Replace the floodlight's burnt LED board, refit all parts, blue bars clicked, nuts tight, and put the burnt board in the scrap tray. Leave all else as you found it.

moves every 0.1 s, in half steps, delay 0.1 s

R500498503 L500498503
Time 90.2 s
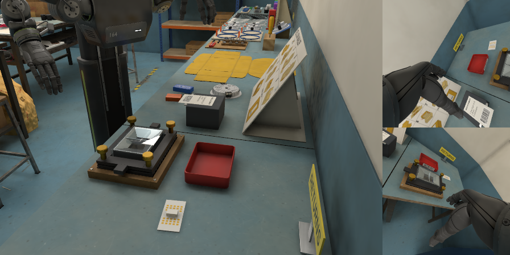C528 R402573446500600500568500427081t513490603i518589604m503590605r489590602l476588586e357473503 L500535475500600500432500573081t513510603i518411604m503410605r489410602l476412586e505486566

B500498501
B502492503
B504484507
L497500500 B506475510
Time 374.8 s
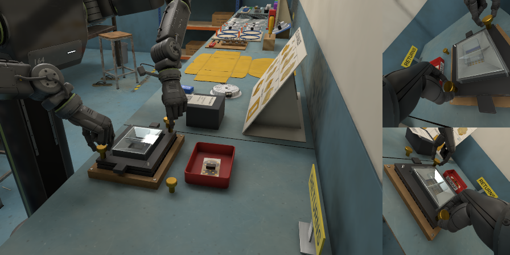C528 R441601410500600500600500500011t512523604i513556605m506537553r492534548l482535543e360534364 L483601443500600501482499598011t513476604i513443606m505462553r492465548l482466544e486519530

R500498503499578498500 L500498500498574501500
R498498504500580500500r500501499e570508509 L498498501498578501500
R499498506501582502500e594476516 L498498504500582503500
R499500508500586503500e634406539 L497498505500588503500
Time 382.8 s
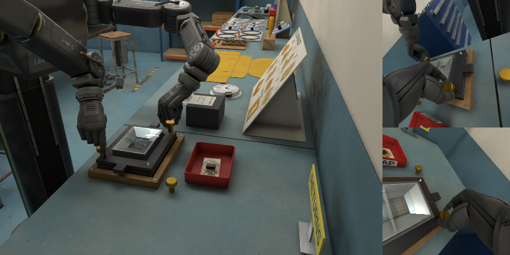C528 R442601410501600500523500403010t516525604i513556605m506538553r492536547l482535542e404509385 L483601442500600499591500541011t512476604i513443606m506463553r491464547l482465543e487539519

R498498501500500500500 L497498503500500500500
Lt502490497
Rt498510497
R497498503
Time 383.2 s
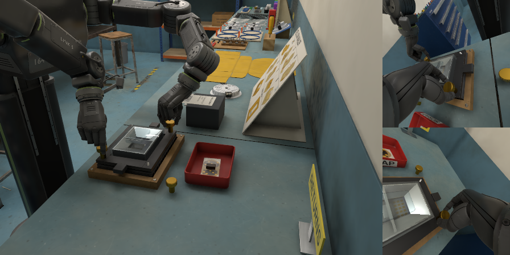C528 R442601410501600501523500403010t515524604i513556605m506538553r492536547l482535542e404509385 L482601442500600499591500541011t512477604i513444605m506463553r491464547l482465543e486539519

hold
R498498501500500500500 L498498501500500500500
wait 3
R494498502498494501500t498507498i501491497e502492506 L498498504501492502500t501492498i501511497
R493498504498482504500t499502500i500498500e501482510 L499496506503482500500t500498500i500503500
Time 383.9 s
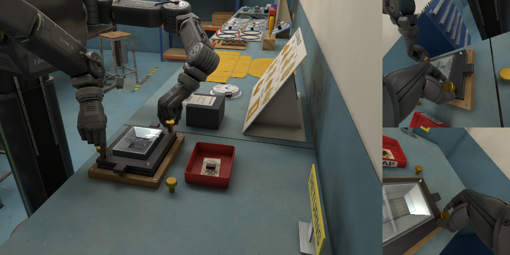C528 R442601410501600501524500403010t515524604i513555605m506538553r492536547l482535542e404509385 L482601442500600499591500542011t513477604i514444605m506463553r491464547l482465543e486539519

R493498504498454504500t500499500i500501500e483478496 L501496507503452500500t500501500i500499500
R494498502498422501500t500499500i500501500e461478481 L501498504502422499500i500499500
R494498502500392500500t499498500i500501500e421502443 L500498503500390500500t501503500i501499499
R496498501500374500500t499498500i500502500e383536416 L498498501499374498500t500503500i500500499
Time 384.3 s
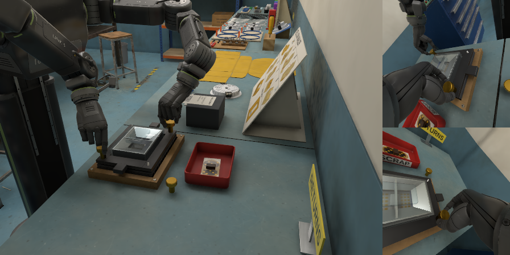C528 R441601410500600500550500413013t515522604i512558605m506538553r492536547l482535542e401506385 L483601443501600501575499566014t513478604i514440606m506463553r491464547l482465543e487538524

R496498501500384500500t500496500i501503500e370556410 L499498498497382500500t500506500i500497499m500501502r500500501l500500501
R497498500499400498500e380558428 L496496498496402501500i499497500m500500505r500502505l500502504
R497498500500416497500t499497500i500502500m500499503r500500501l500499502e398550450 L496496501496418501500m500501506r500501504l500501503e485400476
R500498500500420497500t499497500m500499506r500499505e410544463 L495498504498424501500i499500500m500500505r501502504l501502503e488432476
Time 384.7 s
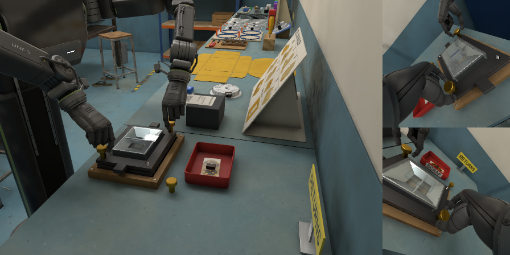C528 R441601410499600500592501461018t515519604i513561605m506538553r492536547l482535542e383512372 L483601443501600501520499598021t513483604i513437605m506463556r491465550l482466545e487525531

R500498500500416497500t498498500m500498506r500499504l500498505e419536471 L494498505500416503500m500500504r500501504l501501503e498492501
R497498500502406499500i500501500m500499506r500500504l500500503e435520484 L496498501500408503500m500500503r500500504l501500503
R498498501502404499500r500499504l500500502e462492495 L502496499497402500500
R501498502502412499500t499499500r500499504l500500501e494472505 L504494499495410497500l500500501
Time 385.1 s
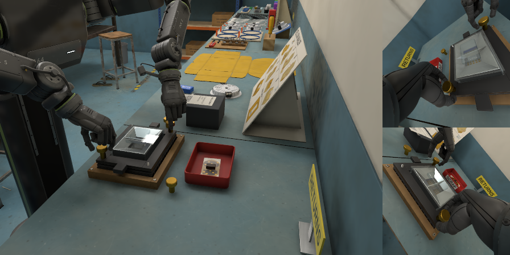C528 R440601410498600500598502517020t513517604i513562605m506536561r492535552l481534547e367517367 L482601443499600502466498594021t513484604i513437605m506464562r492466555l482467549e487522531

R503496500500422497500m500501501l500500501e509470508 L503496500496418498500r500500501l500500501
R503496497500430497500l500500501e512490505 L500498500499426498500
R504498499500430497500r500500501l501499503e498536491 L500500500500426500500
R501500502499414498500e489584481 L497498500500414500500e492502431
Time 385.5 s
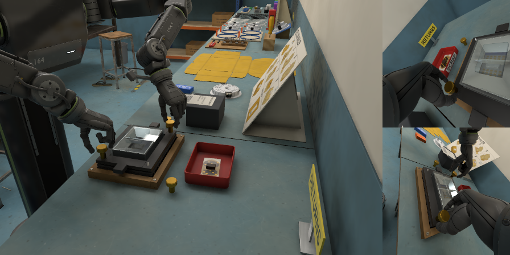C528 R441601410499600499585501553021t513516604i513563605m506537562r492534555l481534548e368514368 L483601443499600500432500573021t513484604i513437605m506464562r492466555l482467550e487526528

R497498503500396500500l501500501 L497500500500398500500e482476403
R496496501503378500500 L497500500502380499500e466448375
R497496503504366499500 L498498501502368499500e447434359
R499496506504370499500 L500496503502372499500e437434365
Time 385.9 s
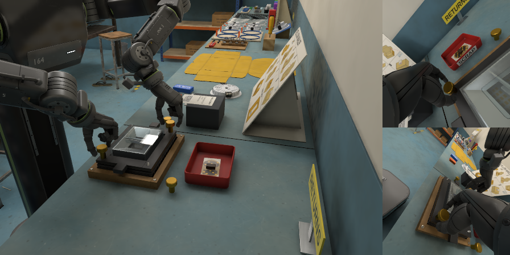C528 R441601409499600498541502591021t513516604i513563605m506537562r492534556l482533550e369527365 L482601443499600500402499522021t513484604i513437605m506464562r492466556l482467550e485524514

R499498506503384497500 L500496503500384497500e435446385
R499498506502418499500 L500496503500418497500e449462420
R498498504500454500500 L500496503502454499500
hold
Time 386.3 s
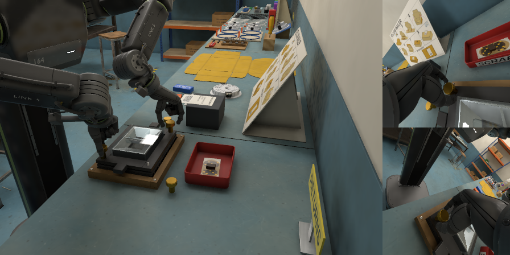C528 R441601410500600501478499598021t513516604i513563605m506537562r492534556l482533550e383531368 L483601443500600500408500460021t513484604i513437605m506464562r492466556l482467550e474513494

hold
R500498503
hold
R500498503500502500500t500503500i500496500 Lt500496500i500503500
R500500503500506500500t500504500i500495500 L500500503500504500500t500495500i500504500e496494498
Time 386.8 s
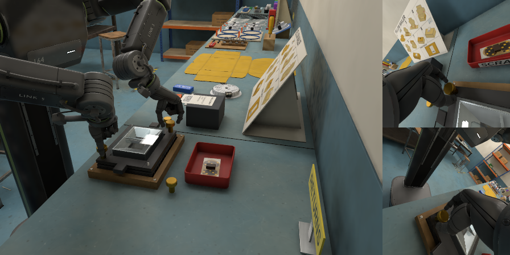C528 R441601410500600500476500597020t513516604i513562605m506537562r492534556l482533550e383531369 L483601443500600500409500458020t513483604i513438605m506464562r492466556l482467550e474513493

R500500503500508500500 L500500503500508500500i500504500e493486498
Rt500504500i500495500 Lt500496500i500504500
Ri500495500 L498498504t500501500i500504500
R498498501500504500500t500503500i500495500 L500498503500504500500i500504500
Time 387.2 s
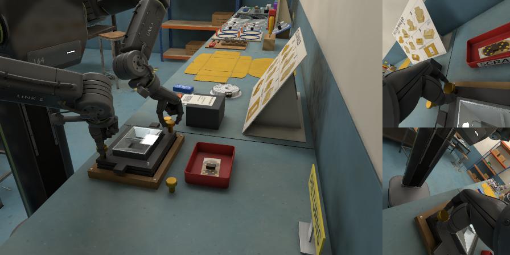C528 R441601410500600500480500598014t513520604i513557605m506537562r492534556l482533550e383531368 L483601443500600500408500461015t513480604i513442605m506464562r492466556l482467550e473511493

R500498503500516500500i500496499 L501498504500516500500i500505500
R498498501499546498500t501508498i501491497m500500498r500500498l500500499 L500498503500546500500i500505500
R498498501497580500500t501514496i502486495m500500497l500500498e443486485 L500500503500580500500t500498500i500501500
R498498501499612498500t502512497i502488496r500500497 L498500504498612501500t500492499i501506498r500500499e541502580
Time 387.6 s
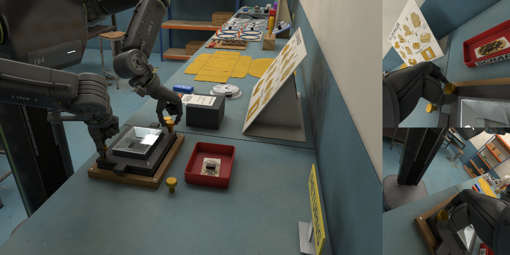C528 R441601410500600500494500600012t512521604i513555605m506537561r492534555l482533549e380531368 L483601443500600501403500475015t513482604i513446606m506464562r492466556l482467550e473510494

R498498501500628500500t502512497i502487496m500500497l500500498 L497498503498628501500t501486497i502511496m500500497r500500497l500500498e557522612
R498498501502626499500r500500498l500500498e429476489 L497498503498624501500t500485496i502514495l501500498e562548628
R497498503502616499500i502486496m500500497r500500498e446478495 L498498504497616500500i503515495e551560624
R497498505502606499500r500500498l501501498e455500496 L498498504497606500500t499487497i503517495m500500497r500500498l501499498e537548610
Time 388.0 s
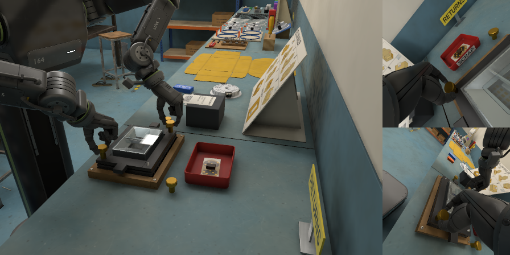C528 R441601409499600498559502580011t512523604i513556605m506537557r492534552l482533546e368526365 L483601443499600501410499543011t514478604i513445605m506464559r492466553l482467548e481512509

R495498507502602499500e462530495 L498498504497604500500i503516495r500500498e524538597
R497498505502602499500m500500498r500500498l500501498e468558493 L498498504499602498500m500500497r500500498l500500498e514526579
R497498503500598497500 L498498504500596500500e509522560
R500496500500588497500t506511497m500500498r500501498l500500498 L498498504498586501500t499489497m500500497r500500498l500500498e504510536
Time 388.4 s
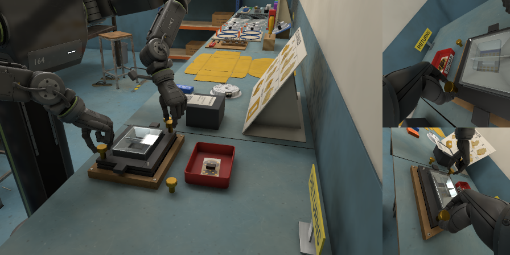C528 R441601410498600500594502534011t510523604i513556605m506537555r492534550l482534544e361529364 L483601443500600501450499587011t514477604i513444606m506463556r492466551l482467546e486519526

R498496501500580497500 L495498504498578501500
R500496503499574498500 L498498504498572501500e493468488
R500498503499574498500 L500498503498572501500m500499499r500499498l500499499
R498498504499576498500t503511497m500501499r499501499l500501500 L501498502498574501500
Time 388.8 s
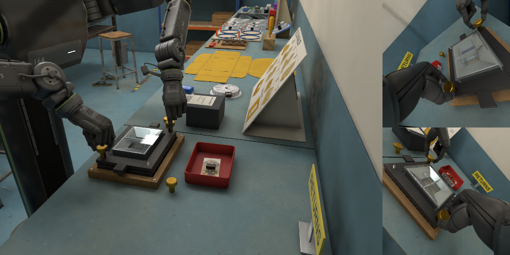C528 R441601410499600501599501488011t513523604i513556605m506537554r492534548l482534543e362536364 L483601443500600501494499600010t512476604i513443606m506463554r492466549l482466544e486517529

R498498504499580498500e573510512 L500498503498578501500
R499498508498582501500e598472517 L499498506498582501500e510572515
R499498508500588503500e635402541 L498498507500588503500e509588495
R499498506500594503500e660352570 L497498505500594503500
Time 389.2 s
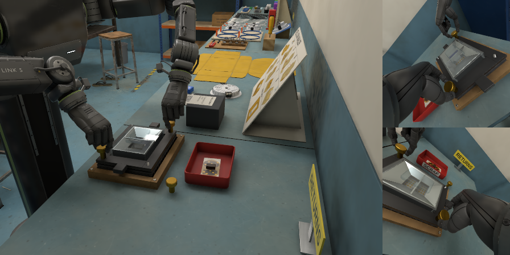C528 R441601410500600501584501445011t512523604i513556605m506538553r491535547l482535543e372537365 L483601442501600501538499593011t513476604i513443606m506463553r492465548l482465544e487526531

R498498501497598503500e656344594 L498498507500598503500
R496496498494600502500e634374604 L498498507500598503500
R493496498494592502500t502508498i502484495r500501499e601416593 L498498507500590503500t501490497r500499499l500499499
R494496499497564503500t501508498i502485495 L498496504500562503500
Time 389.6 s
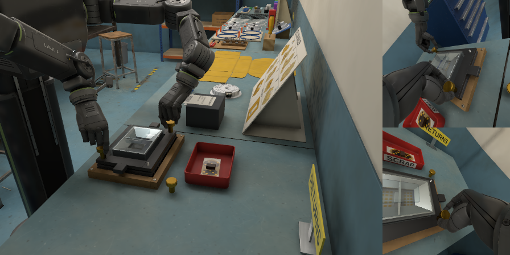C528 R441601410501600501537501407010t515525603i513556605m506538553r491536547l482535543e400511381 L483601443501600500584500554010t511475604i513443606m506462553r492465548l482465543e487538522

R496498501497534503500t499509498 Lt503492498m500500499
hold
hold
L498498507
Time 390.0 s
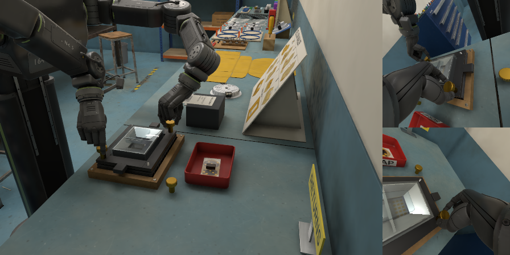C528 R441601410500600500523500403010t515524604i514555605m506538553r491536547l482535543e404509385 L483601442500600499591501541011t512476604i513443606m506462552r492464547l482464543e487539519

R498498504500500500500 L498498504500500500500
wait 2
R497498503 L498498504
hold
R497498503498496501500t499506499i500492498 L499498506500496500500t501494499i501510498
R495498504498490501500t500501500i500499500e501490504 L498498507502490499500t500499500i500501500
